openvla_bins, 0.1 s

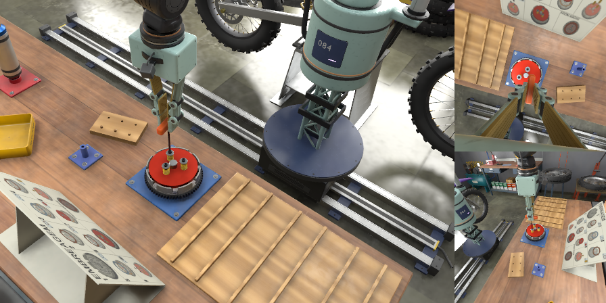R -146 -78 1055, -6 66 75, -88 -39 28, 16. Base. Camera 960, 6 -66 -75

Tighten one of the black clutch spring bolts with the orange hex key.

128 127 126 128 127 126 2 128 128 128
